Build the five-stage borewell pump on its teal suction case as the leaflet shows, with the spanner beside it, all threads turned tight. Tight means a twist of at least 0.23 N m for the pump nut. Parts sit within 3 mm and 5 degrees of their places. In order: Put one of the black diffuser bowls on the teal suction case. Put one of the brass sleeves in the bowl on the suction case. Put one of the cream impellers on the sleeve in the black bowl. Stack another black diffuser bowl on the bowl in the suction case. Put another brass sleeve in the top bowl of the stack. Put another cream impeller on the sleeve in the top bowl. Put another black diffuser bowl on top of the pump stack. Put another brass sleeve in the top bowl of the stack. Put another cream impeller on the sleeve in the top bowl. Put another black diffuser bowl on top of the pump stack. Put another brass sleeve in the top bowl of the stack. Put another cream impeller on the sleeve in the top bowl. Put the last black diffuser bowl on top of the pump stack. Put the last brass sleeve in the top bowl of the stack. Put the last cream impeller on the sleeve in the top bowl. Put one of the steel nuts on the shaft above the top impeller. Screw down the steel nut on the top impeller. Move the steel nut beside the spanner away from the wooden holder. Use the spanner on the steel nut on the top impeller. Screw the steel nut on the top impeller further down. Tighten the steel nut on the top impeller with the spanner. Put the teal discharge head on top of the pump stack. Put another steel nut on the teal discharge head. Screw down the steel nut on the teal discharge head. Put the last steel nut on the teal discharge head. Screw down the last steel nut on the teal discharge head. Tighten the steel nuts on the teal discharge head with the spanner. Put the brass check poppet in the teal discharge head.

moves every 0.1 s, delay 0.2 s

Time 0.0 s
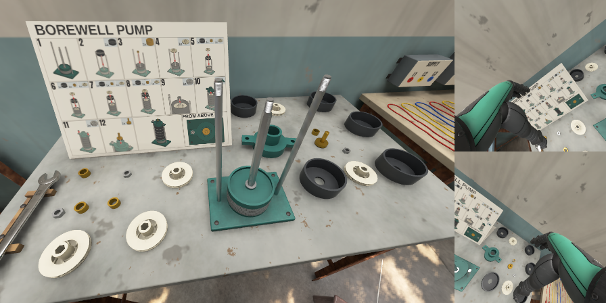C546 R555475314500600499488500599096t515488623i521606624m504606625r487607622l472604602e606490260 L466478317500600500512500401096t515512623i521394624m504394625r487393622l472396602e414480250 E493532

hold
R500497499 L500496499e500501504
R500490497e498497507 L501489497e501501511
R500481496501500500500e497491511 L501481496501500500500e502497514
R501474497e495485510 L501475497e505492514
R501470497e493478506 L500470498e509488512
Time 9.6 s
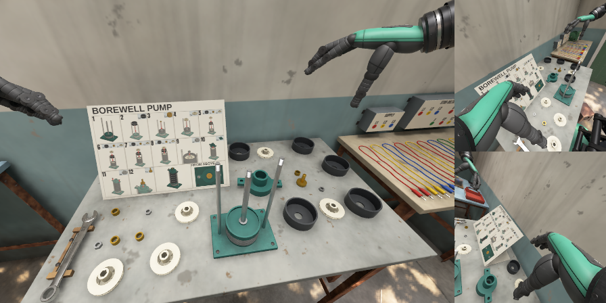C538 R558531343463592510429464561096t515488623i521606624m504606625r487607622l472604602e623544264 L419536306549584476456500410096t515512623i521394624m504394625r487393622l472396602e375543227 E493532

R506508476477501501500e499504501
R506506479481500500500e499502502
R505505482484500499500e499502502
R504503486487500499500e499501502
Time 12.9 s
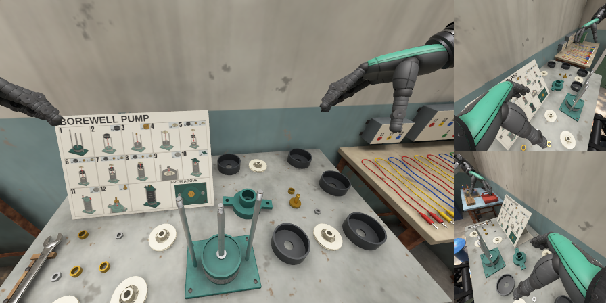C538 R563536324461584462431500572096t515488623i521606624m504606625r487607622l472604602e623547264 L419536306549584476456500410096t515512623i521394624m504394625r487393622l472396602e375543227 E493532

E531555
E525544
hold
hold
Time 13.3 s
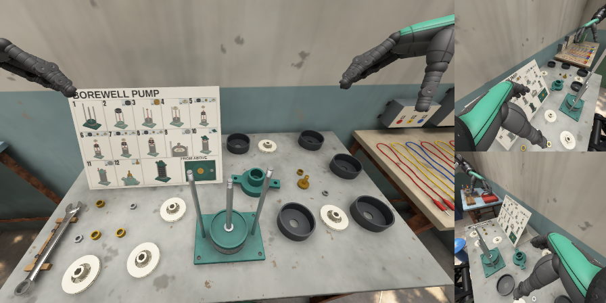C546 R570533321458584465436500577096t515488623i521606624m504606625r487607622l472604602e625544255 L425533313547584473449500414096t515512623i521394624m504394625r487393622l472396602e375540238 E497540

hold
hold
hold
hold
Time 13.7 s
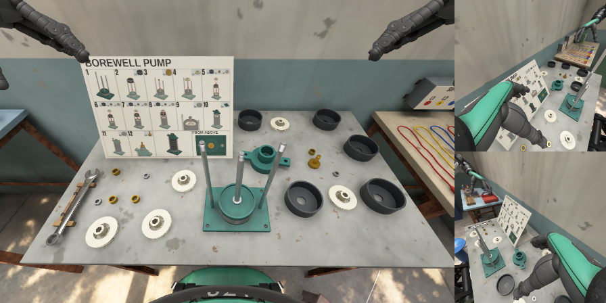C551 R575531318456584467441500580096t515488623i521606624m504606625r487607622l472604602e626542250 L429531318545584470445500417096t515512623i521394624m504394625r487393622l472396602e376538246 E500545

hold
Rr500499500
Ri501500500m501500500r500482501l500495503
Ri502500500r501452490l503467506
Ri502500500m502500500r502439461l507440489
Rr502458450l507444459
Rr501485460l502473455
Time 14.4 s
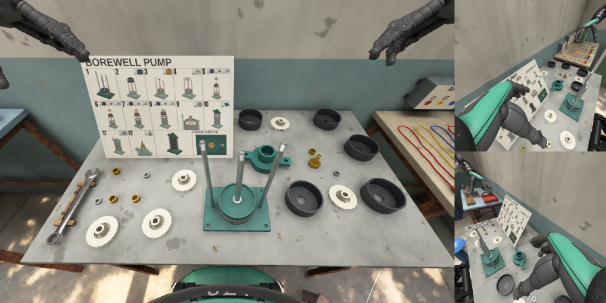C551 R575531318456584467441500580096t515488623i523605624m505606625r488569617l474581609e626542250 L429531318545584470445500417096t515512623i521394624m504394625r487393622l472396602e376538246 E500545

Rr501498482
Rl500501493
R499501500t500502501i500495501m500498500r500500497l501500496
R496508498500498500500t500507501i500489501m500492500
